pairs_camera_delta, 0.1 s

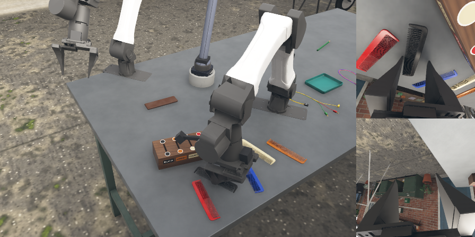R -327 -146 930, -11 99 3, 97 10 23, 75. L 105 148 764, 17 81 56, 56 -55 62, 47. Camera 612, 1 -77 -63

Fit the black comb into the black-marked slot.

R: position x=+0 y=+0 z=+0 | L: position x=-1 y=+0 z=-1 rotation rx=+1.0 ry=-1.1 rz=+1.2 grip=+1
